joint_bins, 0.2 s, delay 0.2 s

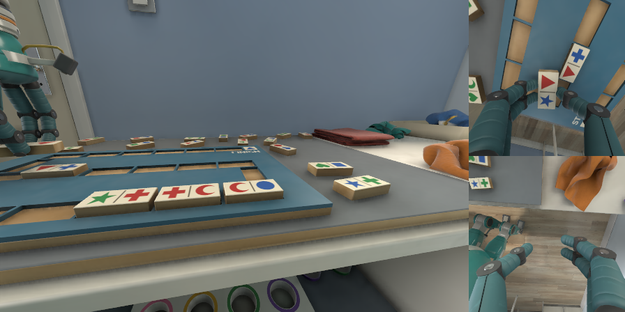R joints 126 120 -65 125 -60 107 -73, 335 -388 217, -1 0 -100, 37 -93 0, 44, tips 0 -31 146, 12 30 146, -12 30 147. L joints 118 111 -84 130 -78 82 -104, 389 356 74, 1 0 -100, -85 -53 -1, 25, tips 0 22 145, 12 -20 147, -12 -20 147. Torso joints 320. Base. Head 6 17. Camera 180 9 126, 95 10 -30, 10 -99 0

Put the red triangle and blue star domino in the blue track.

128 128 128 128 128 128 128 89 128 128 128 128 128 128 128 128 128 150 132 103 133 122 127 120 20 128 128 128 128 128 128 128 128 128 128 128 128 128 128 128
